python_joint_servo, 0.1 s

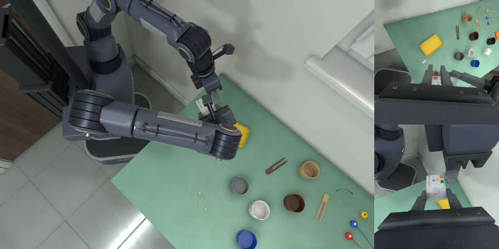R joints 10 15 -10 71 22 96 51, 457 -289 1096, 7 63 -77, 92 27 30, 49. L joints -57 52 -8 44 -14 76 65, 483 -229 1099, 36 -23 -91, 19 -93 31, 19. Torso joints 429. Base. Camera 303 -543 1786, 10 30 -95, 99 -13 7
right.servo_j([0.168, 0.260, -0.167, 1.240, 0.386, 1.682, 0.882])
right.gripper.move(0.049)
left.servo_j([-0.990, 0.912, -0.136, 0.772, -0.250, 1.319, 1.140])
left.gripper.move(0.019)
torso.move(0.429)
base.move(0.000, 0.000, 0.000)

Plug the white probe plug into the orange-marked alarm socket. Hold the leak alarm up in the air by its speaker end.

right.servo_j([0.168, 0.260, -0.167, 1.239, 0.387, 1.683, 0.882])
right.gripper.move(0.040)
left.servo_j([-0.958, 0.938, -0.131, 0.657, -0.243, 1.396, 1.093])
